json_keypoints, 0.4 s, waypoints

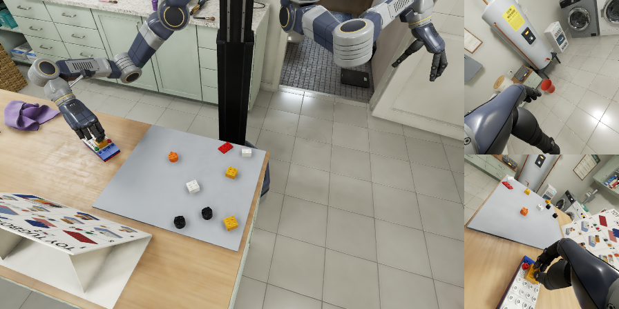R 415 -453 72, 5 6 -100, 61 79 8, 3, tips 16 38 125, 24 56 125, 6 56 125, -10 40 66, -21 39 60. L 242 589 261, 0 0 -100, -62 -78 -1, 96, tips 15 12 123, 21 -106 124, 4 -106 125, -13 -107 122, -28 -104 102. Base. Camera 1008 10 702, -65 0 -76, -3 100 2
{"right": {"points": [409.0, -460.1, 191.2, 407.8, -461.9, 70.7, 422.0, -443.4, 72.5], "thumb": [15.6, 37.6, 124.7], "index": [23.6, 55.7, 125.4], "middle": [6.5, 56.3, 125.3], "ring": [-9.9, 39.9, 66.2], "little": [-21.5, 38.9, 60.0]}, "left": {"points": [241.2, 588.5, 381.1, 205.5, 543.6, 260.8, 277.8, 634.3, 261.4], "thumb": [15.1, 12.0, 123.1], "index": [21.1, -105.7, 124.2], "middle": [4.0, -106.2, 125.3], "ring": [-12.5, -106.9, 121.5], "little": [-28.1, -104.4, 102.2]}, "base": [0.0, 0.0, 0.000]}

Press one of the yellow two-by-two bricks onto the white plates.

{"right": {"points": [407.8, -457.8, 170.6, 406.7, -459.8, 50.1, 420.9, -441.2, 51.9], "thumb": [14.6, 37.8, 124.6], "index": [23.6, 55.3, 125.7], "middle": [6.5, 55.6, 125.5], "ring": [-9.8, 40.1, 65.9], "little": [-21.3, 39.0, 60.2]}, "left": {"points": [239.9, 590.0, 380.4, 204.3, 545.0, 260.2, 276.5, 635.7, 260.7]}, "base": [0.0, -0.1, 0.000]}
